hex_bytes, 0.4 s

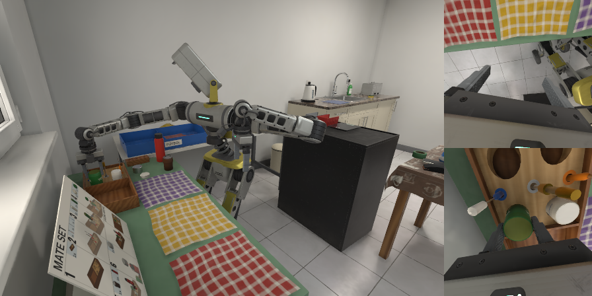R -638 494 962, 0 100 0, 85 0 53, 55. L 72 350 776, 0 100 -1, -21 1 98, 110. Base. Camera 592, 0 35 94, 100 1 0

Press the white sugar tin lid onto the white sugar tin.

8007FE8048057F37FF534800800800800800800000800800800
